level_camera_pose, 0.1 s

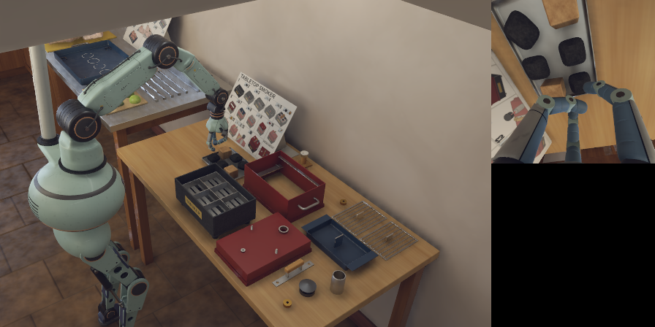R -100 1213 1841, 0 100 0, -99 0 15, 29, tips 0 14 126, 23 13 146, -24 14 146. Base. Camera 1301, 1 58 82, 100 -2 0
R475803710500600500401500515029t500500500i500500500m500500500 B500500500

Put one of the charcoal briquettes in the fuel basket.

R475803710500600500401500515041t500507492i505503500m495503500
